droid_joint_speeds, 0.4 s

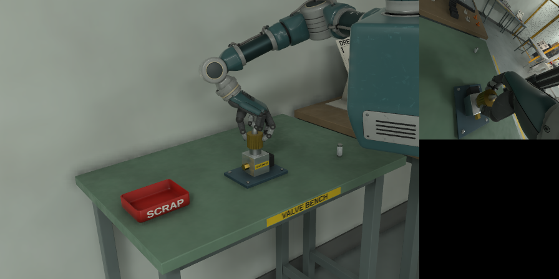R joints 93 40 -113 87 106 -105 -161, 469 -231 119, -1 0 -100, -90 -44 1, 35, tips 17 23 124, 23 71 125, 5 74 125, -11 43 56, -22 42 51. Torso joints 768. Base. Camera -107 854 604, 52 -77 -37, -84 -54 -6

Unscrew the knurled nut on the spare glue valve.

[0.00, 0.00, 0.00, -0.01, 0.00, 0.00, 0.00, 0.64, -0.003, -0.086, 0.030, 0.003, 0.039, 0.009, -0.002, 0.045, 0.015, 0.000, 0.000, 0.000, 0.000, 0.000, 0.000, 0.000, 0.000, 0.000, 0.000]
